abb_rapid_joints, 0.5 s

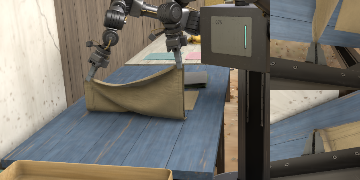R joints 117 40 -122 99 -74 -14 26, 628 -401 164, 44 -30 -85, -81 -54 -22, 4. L joints 127 -3 -111 89 -70 47 -57, 459 1 242, -17 3 -99, -83 -54 13, 3. Torso joints 640. Base. Camera 1539 1052 580, -60 -75 -27, -76 64 -7
T_ROB_R: MoveAbsJ [116.6,39.7,-121.6,99.0,-73.7,-14.5,25.8], vmax, fine, tool0;
T_ROB_R: g_MoveTo 4.0;
T_ROB_L: MoveAbsJ [126.5,-3.0,-110.9,88.7,-69.8,46.8,-56.6], vmax, fine, tool0;
T_ROB_L: g_MoveTo 3.1;
Set_torso [640.1];
Set_base [0.0,0.0,0.0];

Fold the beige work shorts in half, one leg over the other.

T_ROB_R: MoveAbsJ [119.8,50.0,-121.8,110.6,-74.0,-18.9,27.7], vmax, fine, tool0;
T_ROB_R: g_MoveTo 0.0;
T_ROB_L: MoveAbsJ [131.1,-7.0,-105.6,91.1,-67.3,52.8,-46.6], vmax, fine, tool0;
T_ROB_L: g_MoveTo 5.9;
Set_torso [641.1];
